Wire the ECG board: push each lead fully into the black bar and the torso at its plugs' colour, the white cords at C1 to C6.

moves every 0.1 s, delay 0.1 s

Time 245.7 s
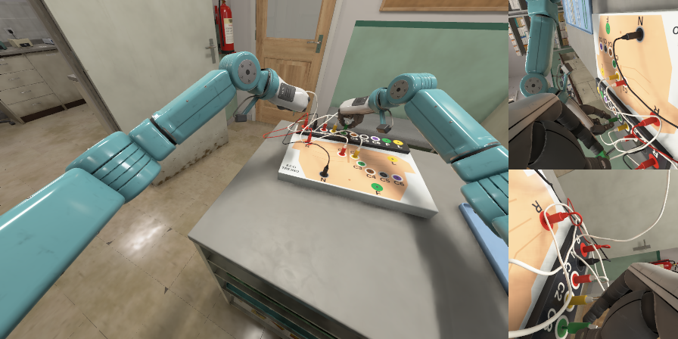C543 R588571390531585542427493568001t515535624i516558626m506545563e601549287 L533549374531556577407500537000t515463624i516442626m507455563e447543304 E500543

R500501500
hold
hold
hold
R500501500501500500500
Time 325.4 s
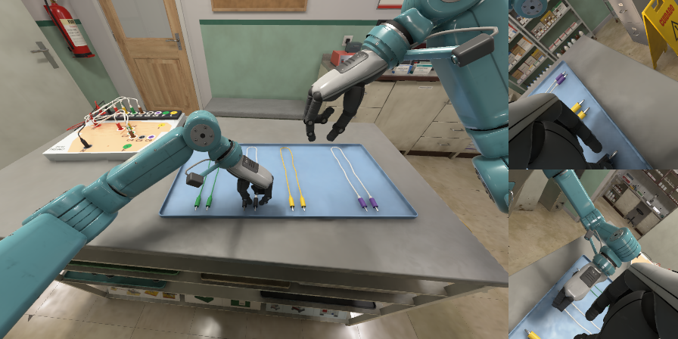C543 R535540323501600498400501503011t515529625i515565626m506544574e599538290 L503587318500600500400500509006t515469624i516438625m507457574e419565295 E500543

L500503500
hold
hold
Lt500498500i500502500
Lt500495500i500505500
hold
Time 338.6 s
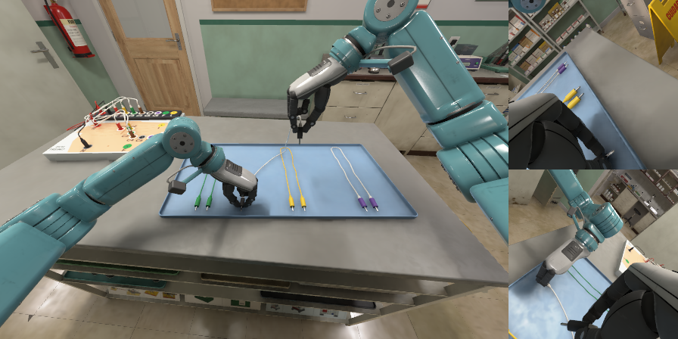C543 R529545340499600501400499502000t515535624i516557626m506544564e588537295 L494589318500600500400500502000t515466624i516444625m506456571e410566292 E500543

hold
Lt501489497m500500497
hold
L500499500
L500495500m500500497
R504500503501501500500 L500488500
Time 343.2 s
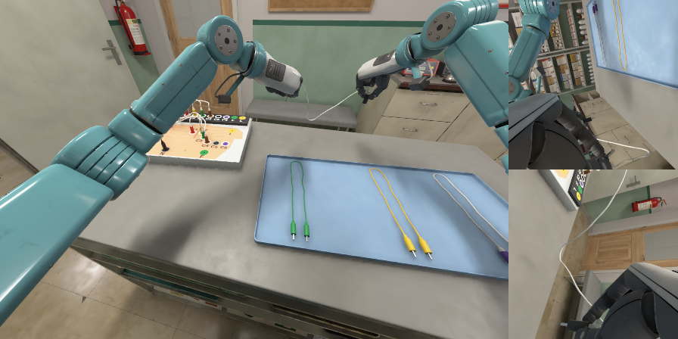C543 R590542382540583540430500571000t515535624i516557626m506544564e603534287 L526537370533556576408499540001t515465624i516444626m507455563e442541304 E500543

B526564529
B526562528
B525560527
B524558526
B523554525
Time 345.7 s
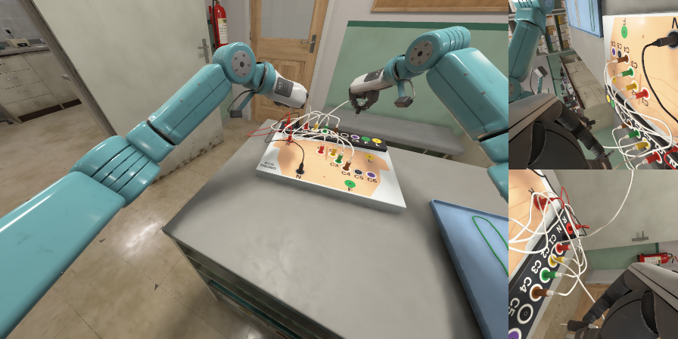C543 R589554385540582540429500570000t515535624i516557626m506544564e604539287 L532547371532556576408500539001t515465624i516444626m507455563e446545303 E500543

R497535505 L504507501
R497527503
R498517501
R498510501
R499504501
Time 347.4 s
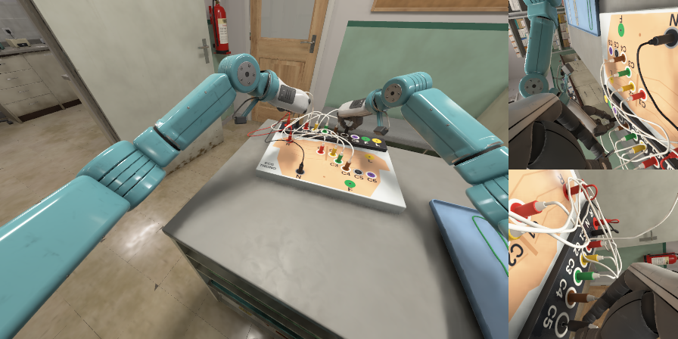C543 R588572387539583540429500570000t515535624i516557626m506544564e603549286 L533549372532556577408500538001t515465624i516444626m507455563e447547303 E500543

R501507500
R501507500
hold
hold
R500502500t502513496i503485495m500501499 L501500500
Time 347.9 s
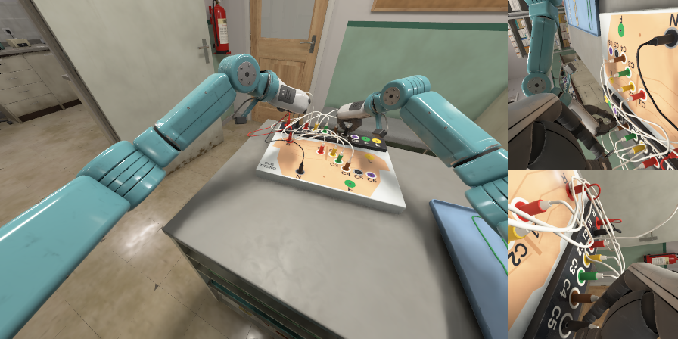C543 R588573387539583540429500570000t515536624i516557626m506544564e603550286 L533549372532556577408500538001t515465624i516444626m507455563e447547303 E500543

R500499501499500501500t501505498i501494498
R501496502494500505500t500499500i500501500m500499500
R503492502489500510500t500499500m500499501
R503490503486500512500t500499500i500501500
R502491502487499512500t500498500i500502500
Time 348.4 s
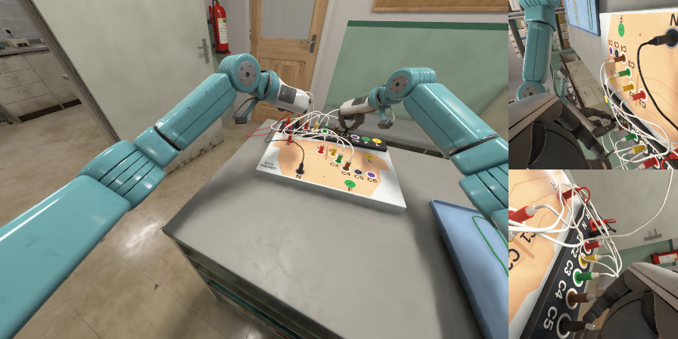C543 R589572388530590531429500570003t515534624i516559626m506544564e600546289 L534549372532556577408500538001t515465624i516444626m507455563e447547303 E500543

R500495501492499508500t500496500i499504500
R500498500497500503500t500498500i499504499m500500502
hold
Rt500504500i500494499m500499510
Rt500506500i500495500
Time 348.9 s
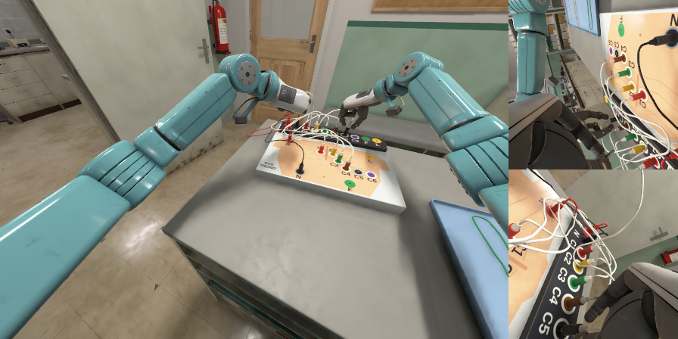C543 R588570388521595522428500569007t515531624i515562625m506544565e592538294 L534549372532556577408500538001t515465624i516444626m507455563e447547303 E500543

Rm500500507
Rt500505500i500495500
Rt500505500
Rt500499500
Rt501504498i501496498m500500499
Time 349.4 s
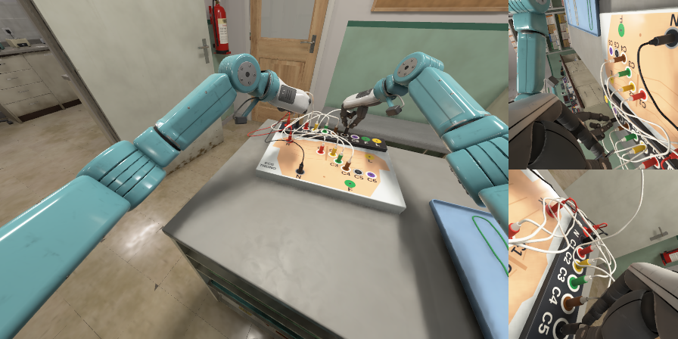C543 R588570388521595522428500569000t515537625i516556626m506543574e592538294 L534549372532556577408500538001t515465624i516444626m507455563e447547303 E500543

Rt501508497i501492497m500500497
R500501500t501512496i501491496
R500503500i502490497m500500497
R501506499t501510497m500500497
R501509499i502490496m500500497
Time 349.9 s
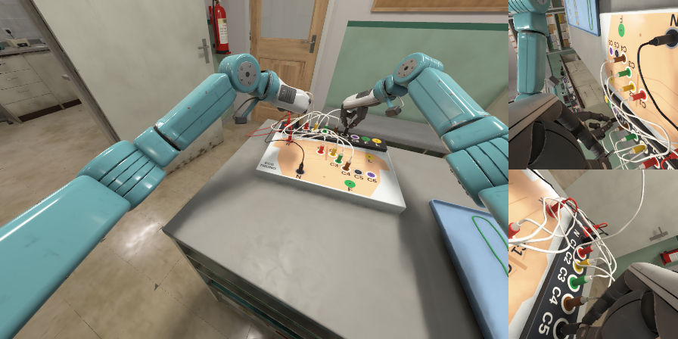C543 R588570388521595522428500569000t515538624i516555626m506544571e592538294 L534549372532556577408500538001t515465624i516444626m507455563e447547303 E500543

R502512499m500500497
R502514499
R502514499t502511497m500500497
R502515500
R501512501m500500497
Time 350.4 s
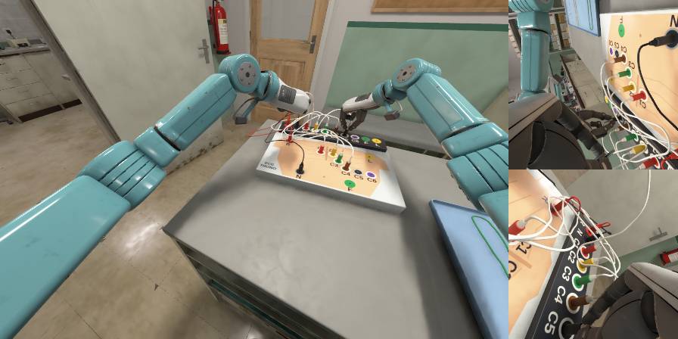C543 R588572388521595523428499569000t513538624i517555625m506544567e593541293 L534549372532556577408500538001t515465624i516444626m507455563e448547303 E500543

hold
R502512500
Rm500501498
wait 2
R501508500
R501505500t503510497
R500502500t503506498i501494498m500500502
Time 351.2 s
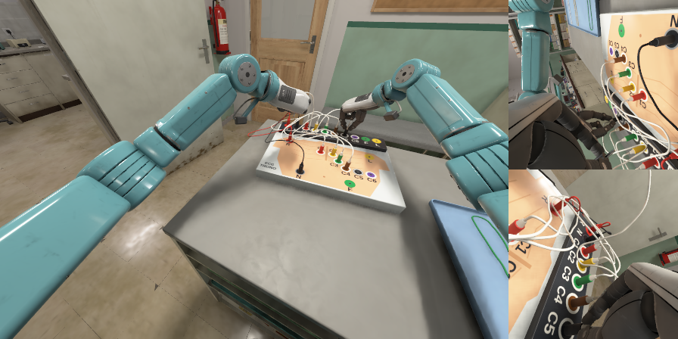C543 R588572388521595523428499569000t513538624i517555625m507545563e593541293 L534549372532556577408500538001t515465624i516444626m507455563e448547303 E500543

R500498500t503501499i500500499m500500504
R499495500t502492500i499509500m500498508
R499492500t501491500i498510500m500499509
R498488499t500492501i498509501
R498486498t500496500m500500502
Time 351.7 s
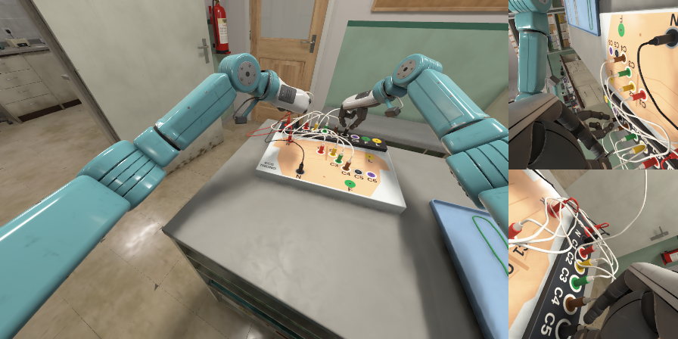C543 R588570387521595522428500569005t515532624i516561625m507543571e592539294 L534549372532556577408500538001t515465624i516444626m507455563e447547303 E500543

R499478496t500499500i500501500m500500501
R500469494
R503457490
R505449486
R498448481499497500500e505473495
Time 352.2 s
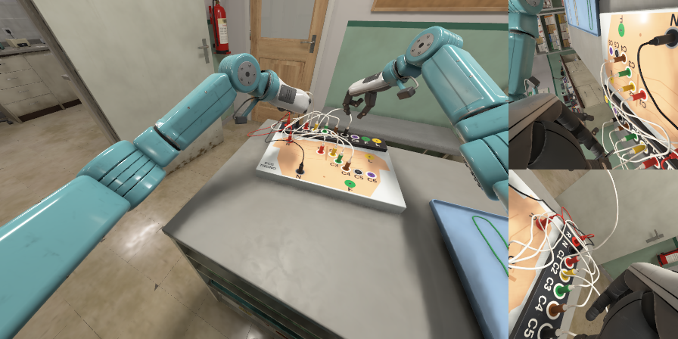C543 R588556385521595522428500569011t515528624i515565625m507543574e593533293 L534549372532556577408500538001t515465624i516444626m507455563e447547303 E500543

R485454477497494501500e503477494
R467468474496491502500
R452483473495488502500 L499500499500499500500
R445495474494486502500 L495500494500498500500
R442499474494486502500 L489501488501496500500
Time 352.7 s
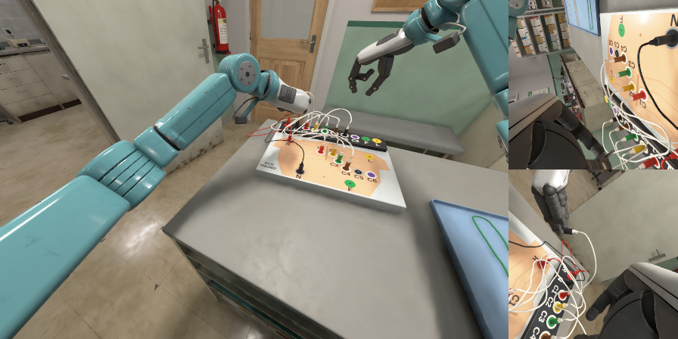C543 R576536373517597520420502560011t515528624i515565625m507543574e595525291 L533549372531556577407500538001t515465624i516444626m507455563e447547303 E500543

R441501474494486502500 L482501480501494500500
R441501475494486503500 L478501473501492500500
R442501475494486503500 L476501471502491500500
R442501475494486502500e479500507 L476501471502491500500
R442500475494486502500 L476500471501492500500
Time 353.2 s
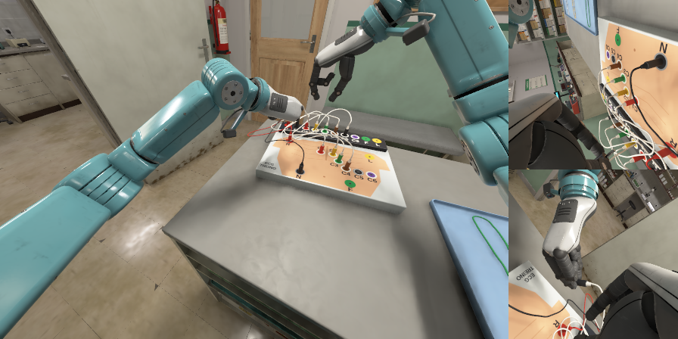C543 R545535359509599514407503537011t515528624i515565625m507543574e587528295 L524549361522554581404500526001t515465624i516444626m507455563e433553302 E500543

R443499475495486503500 L476500471501492500500
R445500476495486503500 L476501471501491500500
R448501477495487502500e472496505 L477501471501491500500
R456500481495489502500e477493502 L478501473501492500500
R465500485496492502500e481495501 L480500477501493500500
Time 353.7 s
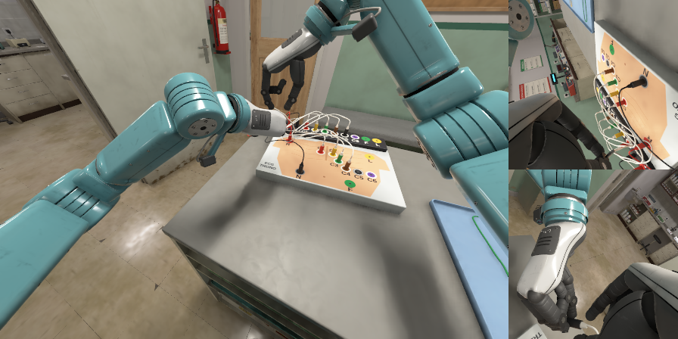C543 R514535347503600506401502513011t515528624i515565625m507543574e573527299 L510550346509551585401500511001t515465624i516444626m507455563e421559299 E500543

R476500490498495501500 L485501483501494500500
R485500494499496501500 L491500489
R493500497 L496500495
L499500499500499500500
hold
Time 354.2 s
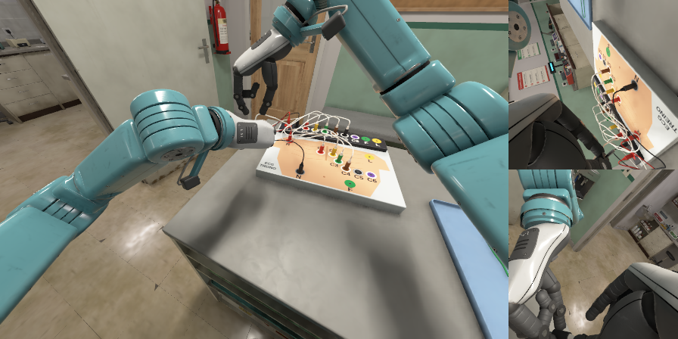C543 R502535342501600502400501503011t515528624i515565625m507543574e566525300 L503550338503550587400500503001t515465624i516444626m507455563e417560297 E500543

hold
Lt502490497
hold
hold
hold
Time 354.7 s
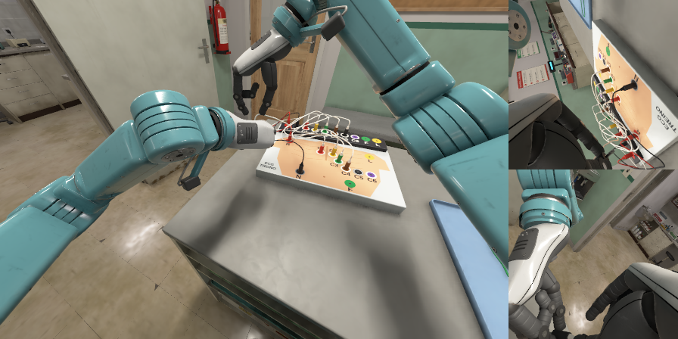C543 R502535342500600502400500503011t515528624i515565625m507543574e566526300 L502550338502550587400500502001t516465624i516444626m507455563e417561297 E500543

hold
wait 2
R501506500499501501500
R501512500
R502517500499501502500
R501518500499501502500
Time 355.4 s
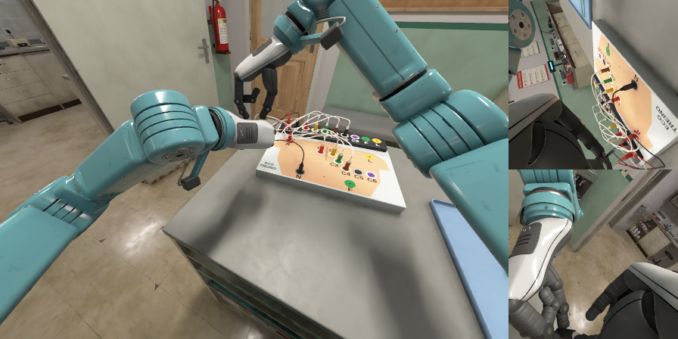C543 R502539342499600501400499504011t515528624i515565625m507543574e567528300 L502550338502550587400500502001t516465624i516444626m507455563e417561297 E500543

R500516500499500502500
R500513500
R500509500
R500505500
hold
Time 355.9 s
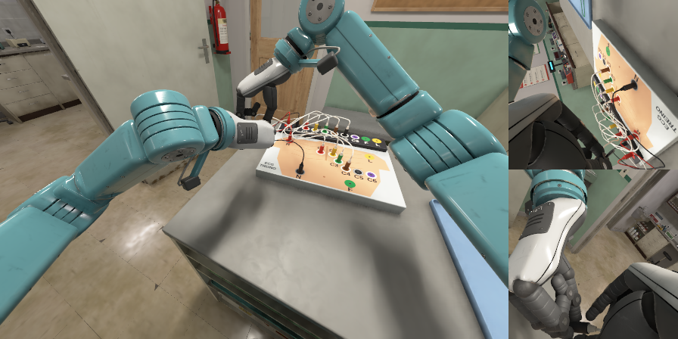C543 R503546342497600500400497504011t515528624i515565625m507543574e570534300 L502550338502550587400500502001t516465624i516444626m507455563e417561297 E500543

R500501500
Rt500503500i500498500
Rt500505500i500496500
Rt500505500
Rt500504500i500496500
Rt500504500i500496500
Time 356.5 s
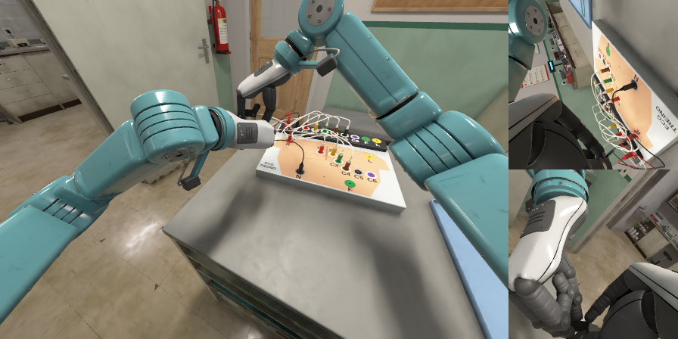C543 R503546342497600500400497504004t515533624i515561625m507543574e570535300 L502550338502550587400500502001t516465624i516444626m507455563e417561297 E500543

Rt500504500i500496500
Rt500502500i500501500
Rt501505498i501495498
Rt501510496i502489496m500500497
Rt502514494i503484494
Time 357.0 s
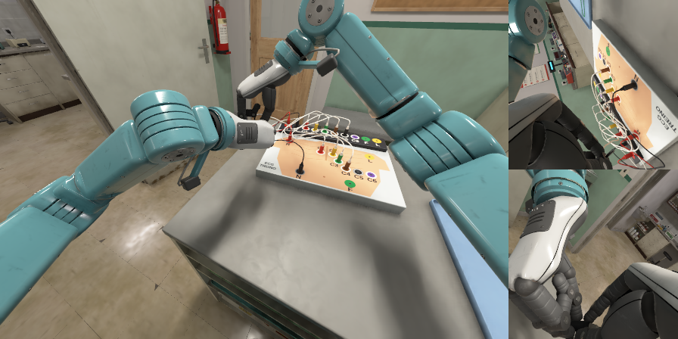C543 R503546342497600500400497504001t515536624i516559625m507543574e570535300 L502550338502550587400500502001t516465624i516444626m507455563e417561297 E500543

Rt501514495m500500497
Ri502486495m500500497
Rt501513496m500500497
Rm500500497
Rm500500497
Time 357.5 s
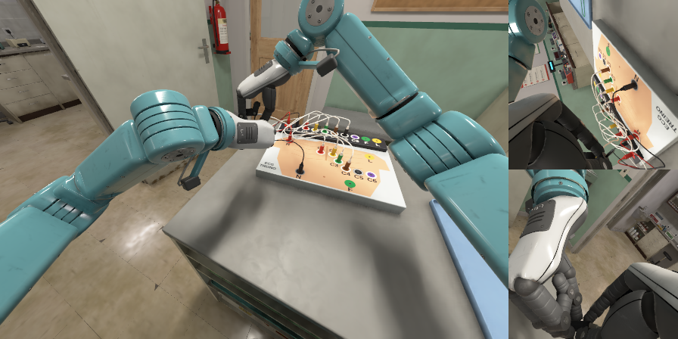C543 R503546342497600500400497504000t515536624i516558625m507544569e570535300 L502550338502550587400500502001t516465624i516444626m507455563e417561297 E500543

hold
Rm500500497 Lt500495498i501505498
Lt501500500i500501500
Rm500500497 Lt500501500i500499500
Lt500502500i500499500
Lt500502500i500498500
Rm500501499 Lt500503500i499497500
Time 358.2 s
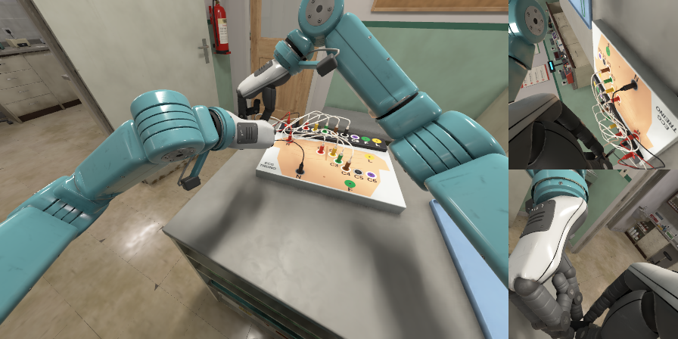C543 R503546342497600500400497504000t515536624i516558625m507544563e570535300 L502550338502550587400500502003t516467624i516442626m507455563e417561297 E500543

Lt500504500i499494499m500501504
Lt499502500
Li500497500m500501508
Lm500500505
L500498497
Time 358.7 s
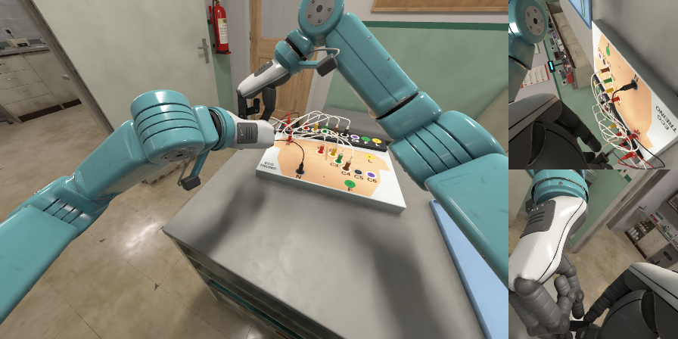C543 R503546342497600500400497504000t515536624i516558625m507545563e570535300 L502550338502550587400500502009t515470624i515436625m507456567e417561297 E500543

L500496493m500500502
L500492486m499500502
L499488480
R503500499500501500500 L491488479m500500502
R507501499501501499500 L478492485m500500502
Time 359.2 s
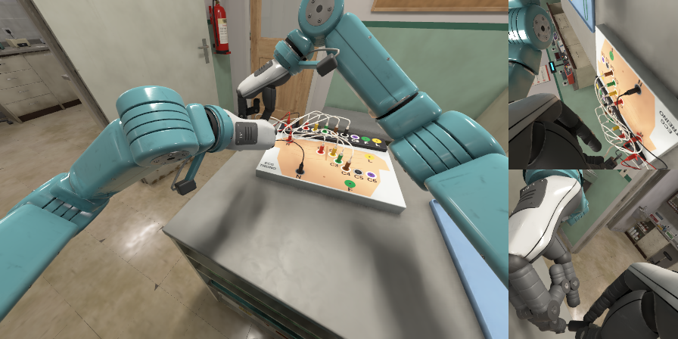C543 R503546342497600500400497504000t515536624i516558625m507545563e570535300 L502547332502550587400500502009t515470624i515436626m506456572e418559297 E500543

R515503500503502499500 L471495492m500500502
R525505499505503499500 L473498497
R536507499507505498500 L487501502499502501500
R546509499509506498500e545511487 L506503507499504501500
R553510498510506498500 L523505512499506501500
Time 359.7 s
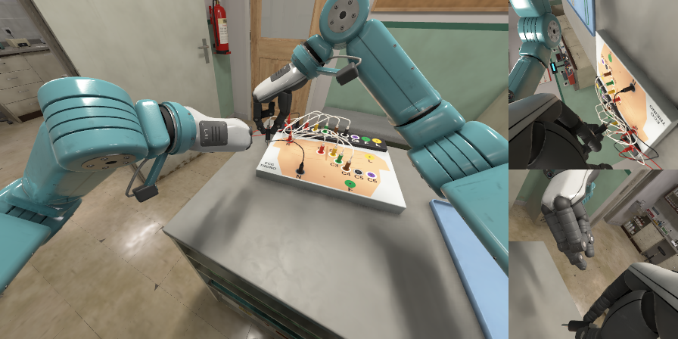C543 R513548342499600507400499509000t515536624i516558625m507545563e581539298 L491544329503550587400500503009t515470624i515436626m506456574e407558294 E500543

R557511498510507497500 L535507517498508500500
R557511498511507497500 L542508520498511500500
R557511498511507497500 L547510523498513500500
R558511498511507497500 L550511524498514501500
R558511499511507497500 L549510524498513500500
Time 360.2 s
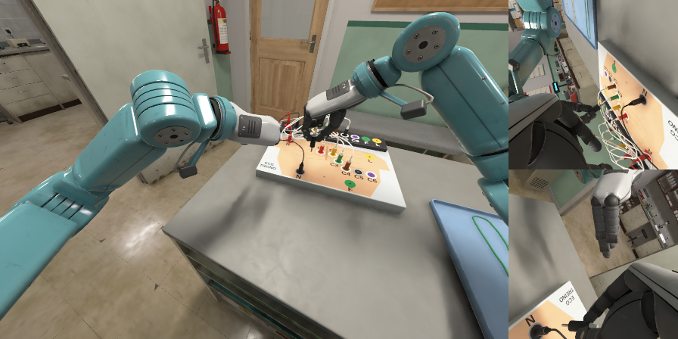C543 R543553340506596527402501522000t515536624i516558625m507545563e606545284 L510548337516553583402499520009t515470624i515436626m506456574e419559298 E500543

R558512499511507496500 L544509521498512500500
R557512498511507496500e536501454 L536508517499510500500
R553516499511507497500 L527505513499508500500
R545522500509506498500 L518503508500505500500
R530527501506504498500 L510502505500503500500
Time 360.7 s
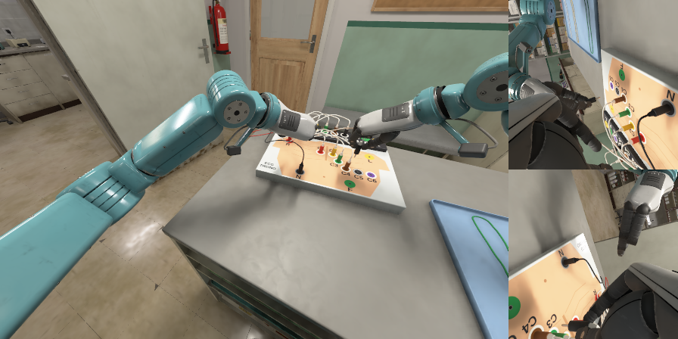C543 R571559340516589543406501533000t515536624i516558625m507545563e625548261 L531553346531556577407499537009t515470624i515436626m506456574e435556301 E500543

R512529502503502499500
R501524502
R498516501 L500500500
R499509500
hold
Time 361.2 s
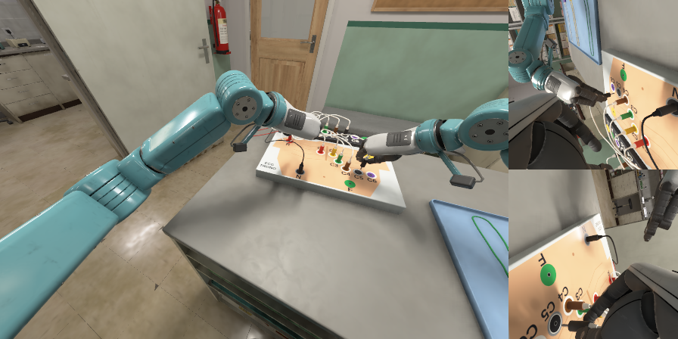C543 R581572340520585549407500538000t515536624i516558625m507545563e629550252 L534553348534556576409499541009t515470624i515436626m506456574e438556302 E500543

hold
hold
R500500501500500501500
R500501502500500502500
R500503502500500502500
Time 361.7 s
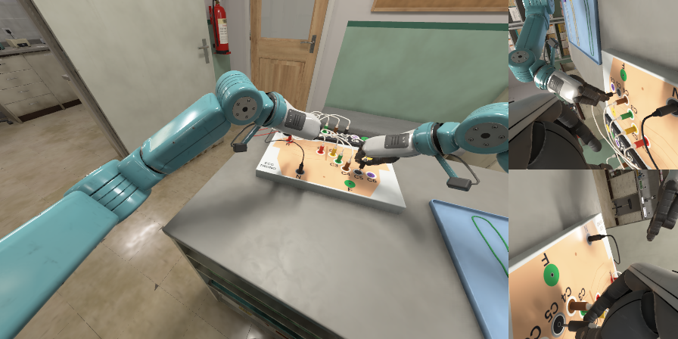C543 R581574341519585549407499538000t515536624i516558625m507545563e629551251 L535553348534556576409499541009t515470624i515436626m506456574e438556302 E500543

R500505501
R500506500
R500506499
R500505499
R501506500
